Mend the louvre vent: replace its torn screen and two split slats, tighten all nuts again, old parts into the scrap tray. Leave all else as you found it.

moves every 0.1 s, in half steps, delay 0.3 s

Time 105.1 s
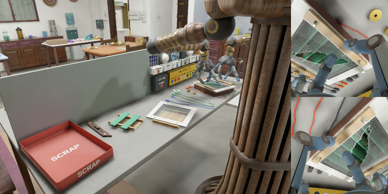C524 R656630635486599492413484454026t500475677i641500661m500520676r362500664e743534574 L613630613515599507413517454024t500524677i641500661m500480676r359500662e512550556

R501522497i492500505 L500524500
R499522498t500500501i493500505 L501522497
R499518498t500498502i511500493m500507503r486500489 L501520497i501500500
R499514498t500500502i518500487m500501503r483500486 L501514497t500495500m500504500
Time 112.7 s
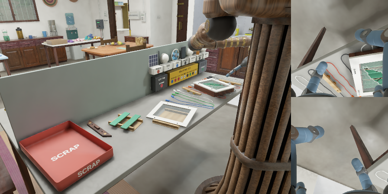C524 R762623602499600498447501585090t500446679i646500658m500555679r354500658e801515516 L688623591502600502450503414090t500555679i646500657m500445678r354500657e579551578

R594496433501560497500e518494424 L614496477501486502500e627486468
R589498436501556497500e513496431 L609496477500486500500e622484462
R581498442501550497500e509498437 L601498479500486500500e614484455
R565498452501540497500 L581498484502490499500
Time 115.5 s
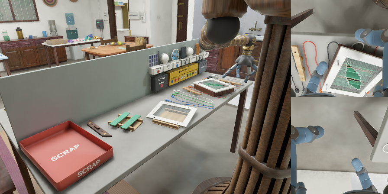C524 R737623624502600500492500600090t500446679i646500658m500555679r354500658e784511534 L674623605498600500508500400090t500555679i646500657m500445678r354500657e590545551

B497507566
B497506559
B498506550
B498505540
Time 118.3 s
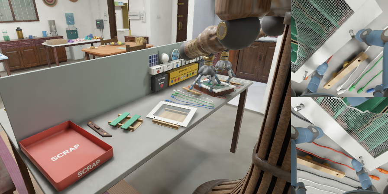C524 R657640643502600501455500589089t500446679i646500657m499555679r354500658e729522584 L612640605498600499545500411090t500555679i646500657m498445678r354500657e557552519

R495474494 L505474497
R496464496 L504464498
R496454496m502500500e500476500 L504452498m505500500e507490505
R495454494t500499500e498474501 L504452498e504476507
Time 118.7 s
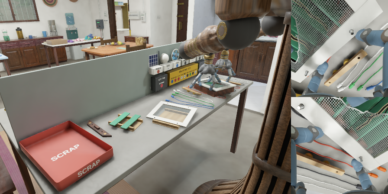C524 R657636643502600501454500589090t500446679i646500657m499555679r354500658e729520584 L612636605498600499545500411090t500555679i646500657m498446679r354500657e556551519

R495460494 L504462498m505500499e503474505
R496478496 L504474498t500499500m506500499e510484506
R496492496
Rt500499500
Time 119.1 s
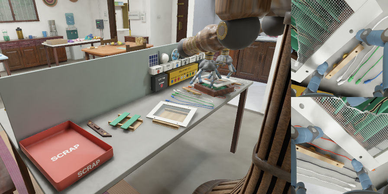C524 R657628643502600502454500589090t500446679i646500657m499555679r354500658e730515583 L611628605498600499545500411090t500555679i646500657m498446679r354500657e554548520

Lm506500500
hold
R491496491t500499500 L502496495
R479496481 L490496485m506500500
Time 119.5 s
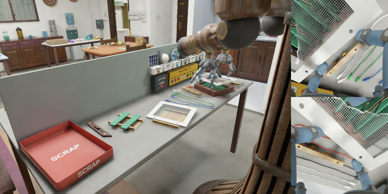C524 R657626643502600501454500589090t500445679i646500657m500555679r354500658e731513583 L611627605498600499545500411090t500555679i646500657m499445679r354500657e553546520

R462496470 L475496472502500499500
R446496458500498500500m503500499 L459496458502498499500
R429498448e471504523 L446496444501496497500e423514476
R420498437498496501500m503500500e465504529 L435498436499496498500e414512467
R415496433498496501500e461508530 L430496432500496500500e413514460
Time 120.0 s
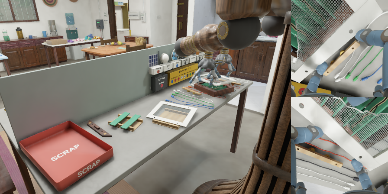C524 R654626640502600501454500589090t500445679i646500657m499555679r354500658e730513584 L608626603497600499546500411090t500555679i646500657m499445679r354500657e548548519

R415498433498496501500e458512532 L432496431500496500500e418518456
R415498433e452512533 L430498432m507500500e420516452
R414498431499496503500e448514535 L429500430497496499500e424512451
R412498432499496503500e442516536 L429498430497496499500
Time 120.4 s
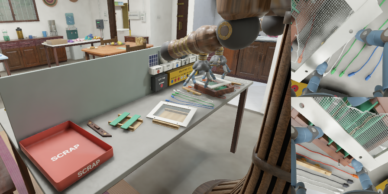C524 R638626629503600502451500587090t500445679i646500657m500554678r354500658e724513589 L594626590498600500549501413090t500555679i646500657m500445679r354500657e527551511

R412498432498496501500t500500501 L429496430499496498500m507500499
R412498432498496501500m502501501 L430496432500496500500
R414496431498496501500e428520536 L430498432498496501500e438508437
R414496431499496503500e423518534 L430498432497496499500e441506435
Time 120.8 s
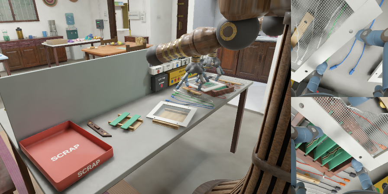C524 R621626616502600502449499586090t500445679i646500657m500554679r354500658e713515595 L578626575498600500551501414090t500555679i646500657m500445679r354500657e509554499

R414498431499496503500m503500500e418520532 L430498432e443508430
R414498431498496501500e414524529 L429498430500496500500e444504427
R414498431t500500499e411526527 L429498430
R414498431499496503500e406524522 L430498432498496501500
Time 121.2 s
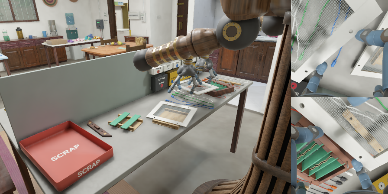C524 R603626603502600502446500584090t500445680i646500657m500555679r354500658e699518603 L562626561498600499555500416090t500555679i646500657m500445678r354500657e493557483

R414498431e404522519 L430498432
R414498431498496501500e398524515 L430498432500496500500
R414496431498496501500m503500499e398524511 L430498432500496500500m507501501
R414496431499496503500e397524504 L429498430500496500500
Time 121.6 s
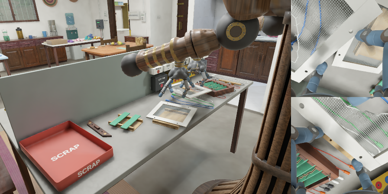C524 R586626590502600502443500582090t500445679i646500657m500555679r354500658e681522608 L546626546498600499557501418090t500555679i646500657m500445678r354500657e481558466

R414498431499496503500e393518500 L430496432
R414498431498496501500 L430498432499498498500
R414496431500496500500 L430500432499496498500m507500499
R414496431501496502500 L430498432500496500500e484490410
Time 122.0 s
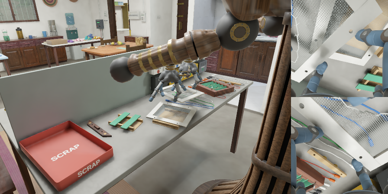C524 R568626577502600502440500580090t500445679i646500657m500555679r354500658e660526611 L530626532498600500560501420090t500555679i646500657m500445679r354500657e472557446

R414498431499496503500m503500500 L430498432498496501500e485482411
R416498430t500499500 L432498431e489484411
R416498430499496503500 L433498433500498500500e496488411
R415498433499496503500 L431498434500496500500e498486411
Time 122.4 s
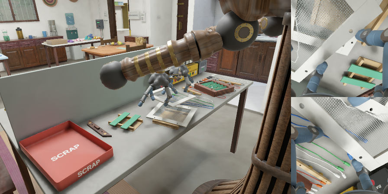C524 R550626564503600502437500578090t500445679i646500657m500555678r354500658e638529609 L514626517498600500563501422090t500555679i646500657m500445679r354500657e467556425

R415498433499496503500m503500501 L431498434500496500500e503486416
R417498432499496503500 L432498435500496500500e506486419
R417496432499496503500 L432498435500496500500e509484420
R417496432499496503500 L433498433e512482425
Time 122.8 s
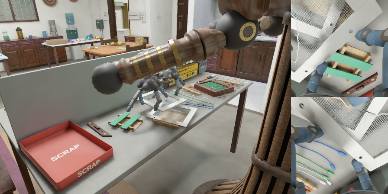C524 R533626550502600502435500576090t500445679i646500657m500555678r354500658e617532603 L497626502498600499565501424090t500555679i646500657m500445679r354500657e465553404

R417496432499496503500t500500501 L434498435500498500500e514482428
R417498432499496503500 L432496435500496500500
R417498432499496503500e421508435 L432496435500496500500
R420496433e423504431 L433498437500496500500
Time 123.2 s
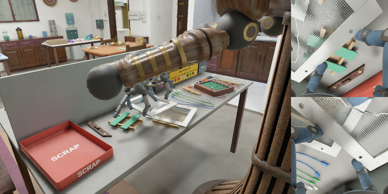C524 R515626537502600502432500573090t500445679i646500657m500555679r354500658e597534593 L481626488498600499568500426090t500555679i646500657m500445679r354500657e468550386

R420496433499496503500m502501499e425506426 L433498437
R417498432e429508421 L432496435501498502500t500500499
R417498432500496504500t500500499e431506416 L432496435501496502500
R419496431500496504500e433502410 L433498437500496500500
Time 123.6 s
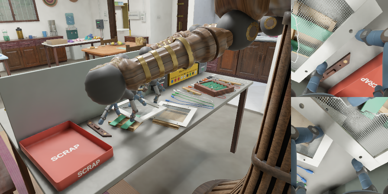C524 R497626523503600502430500571090t500445679i646500657m500555679r354500658e580535580 L465626473499600499571500429090t500555679i646500657m500445679r354500657e472546371

R420496433499496503500 L435498436500496500500
R421496436499496503500 L436496438
R430496441t500499500m502500500 L444496445500498500500t500500501e513492476
R442496451500498504500 L454496456500498500500e506490486
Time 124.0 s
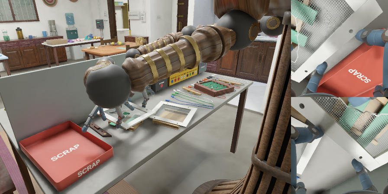C524 R479627510503600503427500569090t500446679i646500657m500555679r354500658e565535562 L449626459498600499573500432090t500555678i646500657m500445679r354500657e476543360

R457496463 L467496470e504496491
R473496473m502500500 L482498482501500502500e504498494
L496498496e500500500
R498496492
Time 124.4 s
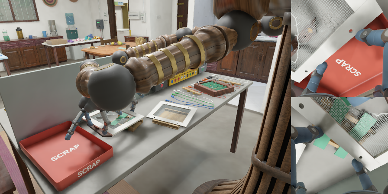C524 R464626499503600503425500566090t500445679i646500657m500555678r354500658e555537543 L436626447499600499575500434090t500555679i646500657m500445679r354500657e479541353

Rt500500501m503500501 L507496505
hold
hold
B500501500
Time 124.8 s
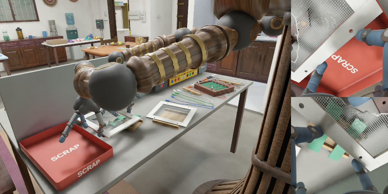C524 R461626496502600503425499566090t500445679i646500657m500555678r354500658e553537539 L432626444498600499575501434090t500555679i646500657m500445679r354500657e480540352

B500503500
R500496496498500501500 B500505500
Rt500500499 B500506500
Rm502499499 B500507500
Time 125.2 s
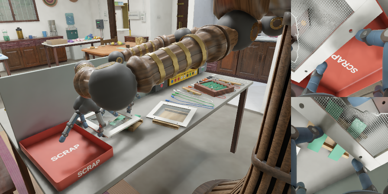C524 R460626496501600503425499566090t500445679i646500657m500555679r354500658e553537539 L432626444498600499575501434090t500555679i646500657m500445679r354500657e480540352

B500508500
B500509500
Lm506500500 B500510499
Rm502500500 B500510499
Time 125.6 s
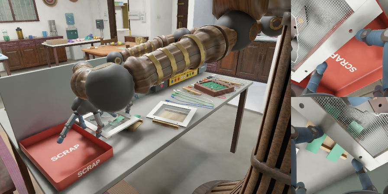C524 R459626494501600502425499566090t500445679i646500657m500555679r354500658e551537537 L431626442498600499575501434090t500555679i646500657m500445679r354500657e478540350

B500510500
B500510500
B500510500
B500509500
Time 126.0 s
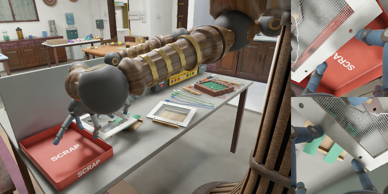C524 R456626491501600503425499566090t500445679i646500657m500554679r354500658e548537534 L428626439498600499575501434090t500555679i646500657m500445679r354500657e475540347

B500508500
Lt500500499 B500507500
B500506500
B500504500
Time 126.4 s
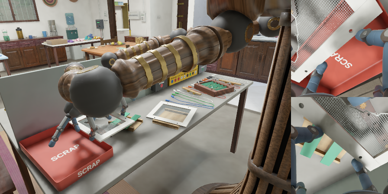C524 R453626488501600502425499566090t500445679i646500657m500554679r354500658e545537531 L425626436498600499575501434090t500555679i646500657m500445679r354500657e472540344

Rm502501500 Lm506500499
Rt500501501 B500501500
Lt500500501
Lm503501500 B500502500
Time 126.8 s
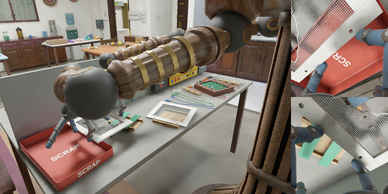C524 R451626486502600502425500566090t500445679i646500657m500554679r354500658e543537529 L423626434498600499575501434090t500555678i646500657m500445679r354500657e471540342

R501498493 Lt500495499i496500503m501509498r504500503 B500504500
Lt500489497i493500506m500517496r507500506 B500506500
Rm502499500 Li492500506m501514497r508500506 B500507500
Rt500500499 Lt500496499i492500506m503504499r508500506 B500508500
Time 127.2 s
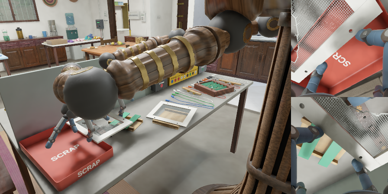C524 R451626486501600502425500566090t500446680i646500657m500555679r354500658e543537529 L423626434498600499575501434090t500555679i646500657m500445678r354500657e470540342

Lt500502501i492500506m503496502r508500506 B500509499
Rt500499499 Lt500504501i492500505m503494502r508500505 B500510499
Lt500504501i492500505m503493502r507500505 B500510500
Rt500499500m500500501 Lt500504501m503494501 B501510500
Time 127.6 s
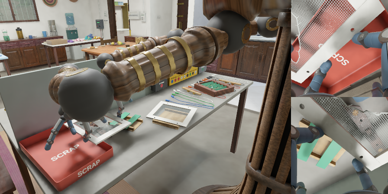C524 R449626484501600502425500566090t500446679i646500657m501555679r354500658e541537527 L421626432498600499575501434068t500546677i638500664m497458676r363500664e468540340

Li499500501m503495501r500500501 B501510500
Lt500503501i502500499m503495501r496500498 B500510500
Li505500497r494500496 B500509500
Rm499500499 Li505500497r494500496 B500508500
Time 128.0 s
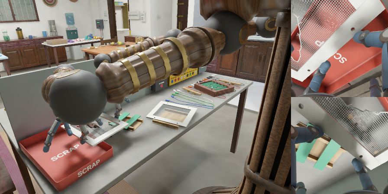C524 R446626481501600502425499566090t500445678i646500657m501555679r354500658e538537524 L418626429498600499575501434077t500550678i631500669m497453677r371500670e465540337

Lt500502500i512500491m501496501r487500490 B500507500
Li511500491r489500491 B500505500
B500504500
Rt500500501 Lm500499500
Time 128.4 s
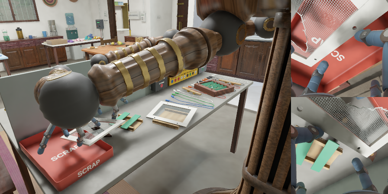C524 R443626478501600502425499566090t500445679i646500657m501555679r354500658e535537521 L415626427498600499574501433085t500553679i635500666m500448678r365500667e462540334

Lr497500497
B500501500
Rt500499500 B500503499
Lt500499500 B500505499
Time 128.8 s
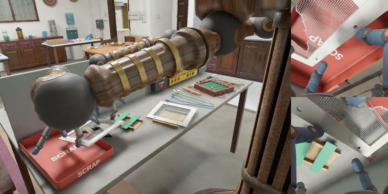C524 R441626477501600502425499566090t500446679i646500657m500555679r354500658e534537520 L413626425498600499574501433091t500556679i645500658m500445679r356500660e461540333

B500506500
Lt500498500 B500507500
B500508500
Rt500498500 B500509500
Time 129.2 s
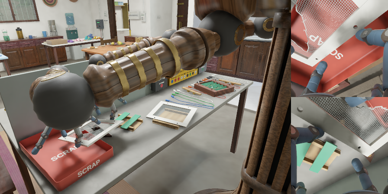C524 R441626476501600502425499566089t500446679i646500657m500555679r354500658e533537519 L413626425498600499574501433091t500556679i646500657m500445679r357500660e460540333

B500510500
B500510500
B500510500
B500510500
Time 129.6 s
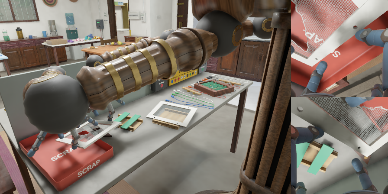C524 R438626474501600502425499566090t500445679i646500657m500555679r354500658e531537516 L410626422498600499574501433090t500555679i646500657m500445679r357500660e457540330

B500510499
B500509499
Lt500498499 B500507500
Rt500500499 B500506500
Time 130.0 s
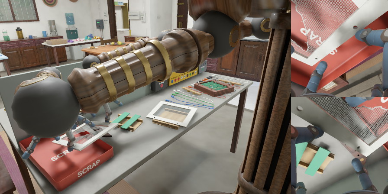C524 R435626471501600502425499566091t500445679i646500657m500555679r354500658e528537513 L407626419498600499574501433090t500555679i646500657m500445679r357500660e454540327

B500505500
B500504500
Lt500499500
Rt500499501 B500501500
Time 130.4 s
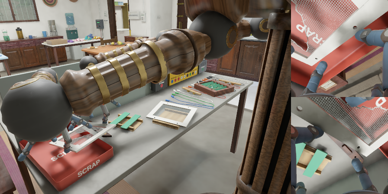C524 R433626468501600502425499566090t500445679i646500657m500555679r354500658e525537511 L405626417498600499574501433089t500554679i646500657m500445679r357500660e452540325

B500502500
Lt500499500 B500503500
B500504500
B500506500
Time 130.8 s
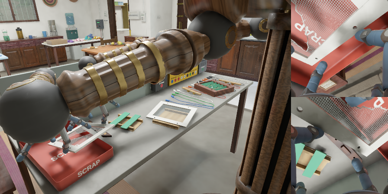C524 R432626468501600502425499566090t500445678i646500657m500555679r354500658e525537510 L404626416498600499574501433089t500554679i646500657m500445679r357500660e451540324

B500508500
Lt500499500 B500509500
B500509500
B500509499
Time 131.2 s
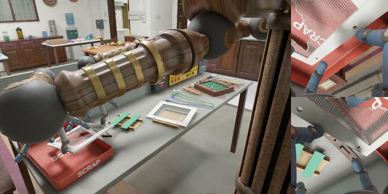C524 R431626466501600502425499566090t500445679i646500657m500555679r354500658e523537509 L403626415498600499574501433090t500555679i646500657m500445679r357500660e450540323

B500510499
B500510500
B500510500
Rt500499501 B500509500
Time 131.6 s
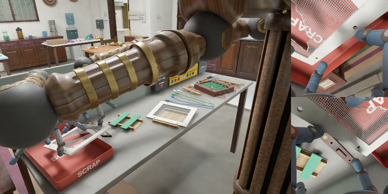C524 R428626464501600502425499566090t500445679i646500657m500555679r354500658e521537506 L400626412498600499574501433090t500555679i646500657m500445679r357500660e447540320

B500509500
B500508500
Rt500499500 B500506500
B500505500
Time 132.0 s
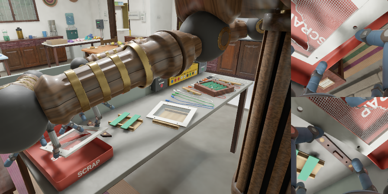C524 R425626461501600502425499566090t500445679i646500657m500555679r354500658e518537503 L397626409498600499574501433090t500555679i646500657m500445679r357500660e444540317

hold
B500502500
B500502500
Rt500499499 B500504500
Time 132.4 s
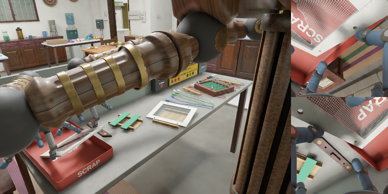C524 R423626459501600502425499566090t500445679i646500657m500555679r354500658e516537501 L395626407498600499574501433090t500555679i646500657m500445679r357500660e442540315

B500505500
B500506500
hold
hold
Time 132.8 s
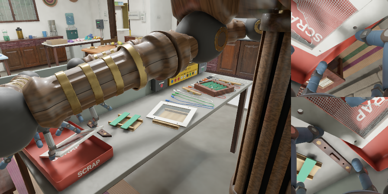C524 R422626458501600502425499566090t500445679i646500657m500555679r354500658e515537500 L394626407498600499574501433090t500555679i646500657m500445679r357500660e441540314

hold
Rt500500501
hold
hold
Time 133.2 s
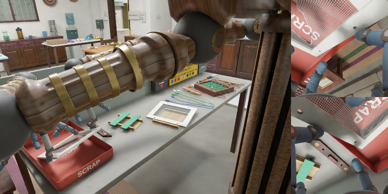C524 R421626456501600502425499566090t500445678i646500657m500555679r354500658e514537499 L393627405498600499574501433090t500555679i646500657m500445679r357500660e440540313

hold
Rt500499500
hold
hold
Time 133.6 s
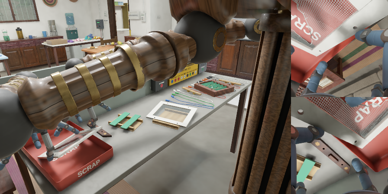C524 R421626457501600502425499566090t500446679i646500657m500555679r354500658e514537499 L393626406498600499574501433090t500555679i646500657m500445679r357500660e440540313

R503500496 L504502503500498500500
R504506496 L501508502
R505514493498502501500t500498500 L498514501500498500500t500499499
R504518491 L496518502500496500500
R504520491 L497520504
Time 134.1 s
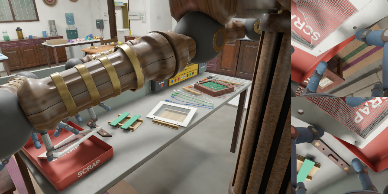C524 R421626457501600502425499566090t500446679i646500657m500555679r354500658e514537499 L393627406498600499574501433090t500555679i646500657m500445679r357500660e440541313

R505520493t500499500 L497520504500496500500
R504520494498504501500 L499520503t500499500
R504520494 L502520504
R504520496 L504520503500498500500
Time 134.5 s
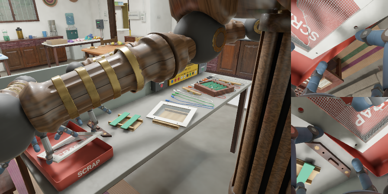C524 R422631456501600502425500567090t500445679i646500657m500555679r354500658e514539499 L392631405498600499575500434090t500555678i646500657m500445679r357500660e440543314

R503518496 L504518503
R501518497 L505518502
R503520496 L505520502e496510511
R503522496 L505522502
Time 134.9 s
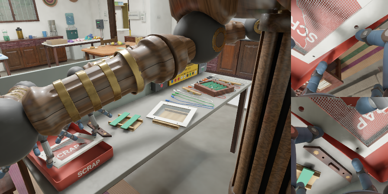C524 R422636455501600501426500567090t500445679i646500657m500555679r354500658e514542498 L391635405499600498575500434090t500555678i646500657m500445679r357500660e440546316

R503522496 L504522503
R503522496 L505522502t500499501
R501520497e496508479 L505522502
R501520497 L505522502
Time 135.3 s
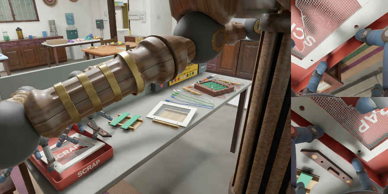C524 R422640455501600501426500567090t500445679i646500657m500555679r354500658e514545496 L391640405499600498576500434090t500555678i646500657m500445679r357500660e440548316

R503518496m499501500 L504518504
R504512498t500494500m499506500 L504512503t500505500m500495500
R504504500t500493500m499506500 L503504501t500506499m500494500
R504498500t500493500m500506500 Lt500506499m500494500
